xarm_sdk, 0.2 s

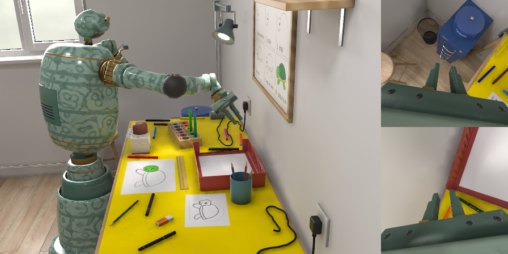R 469 -584 156, 25 -57 -79, -92 10 -37, 23. L 510 297 234, 52 -11 -85, -20 -98 0, 23. Base. Camera -843 -1735 769, 63 70 -35, 73 -68 -4
right.set_servo_cartesian([468.8, -583.7, 155.7, -154.8, -29.7, -109.6])
right.set_gripper_position(179)
left.set_servo_cartesian([510.5, 296.5, 234.3, 179.9, -32.0, -11.5])
left.set_gripper_position(176)
base.move(0.0, 0.0, 0.0)

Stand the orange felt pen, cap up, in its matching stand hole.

right.set_servo_cartesian([480.3, -575.6, 135.6, -158.5, -13.7, -117.8])
left.set_servo_cartesian([510.4, 296.5, 234.3, 179.9, -32.0, -11.5])
base.move(0.1, 0.0, 0.0)
